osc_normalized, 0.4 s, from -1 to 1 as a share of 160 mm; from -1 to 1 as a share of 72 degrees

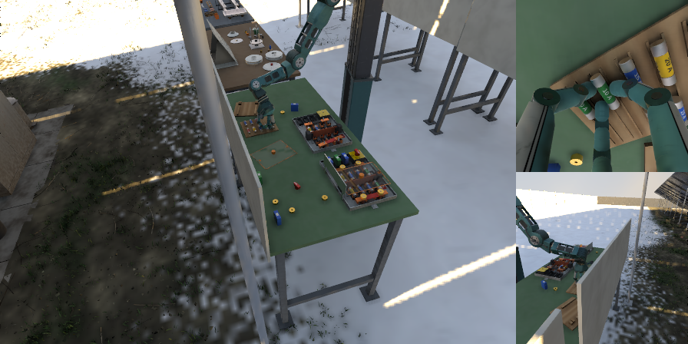R 434 230 874, 0 0 -100, 69 -72 0, 19, tips 0 -17 152, 17 10 153, -15 9 152. Base. Camera 408 1679 1890, 6 -72 -69, -100 1 -9

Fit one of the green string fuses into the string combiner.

[-0.221, 0.031, 0.344, 0.000, 0.000, 0.000, 0.96, 0.000, 0.015, -0.005, -0.012, -0.006, -0.001, 0.014, -0.007, 0.000, 0.000, 0.000, 0.000]
